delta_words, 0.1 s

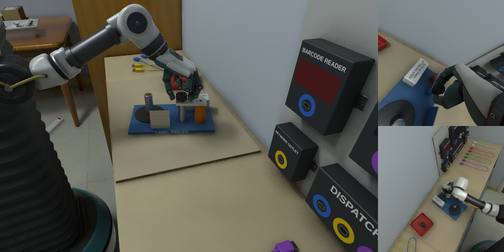R -19 331 605, 0 100 -1, 100 0 7, 35, tips 15 22 124, 24 72 126, 6 72 126, -10 41 64, -22 39 59. Base. Camera 443, 0 59 81, 100 -1 0

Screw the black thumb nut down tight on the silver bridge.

R right 0 tipaway 1 ccw 29 close 1t500500500i500501500m500501500r500500502l500500500 B500500500
